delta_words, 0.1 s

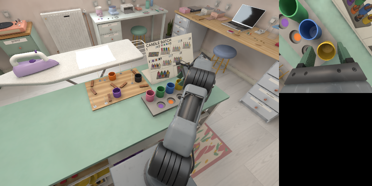R 283 593 653, -47 88 2, 7 1 100, 65. Base. Head -26 48. Camera 687, 0 74 67, 100 0 0

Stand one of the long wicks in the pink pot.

R left 19 up 42 near 5 cw 1 close 36 B500500500
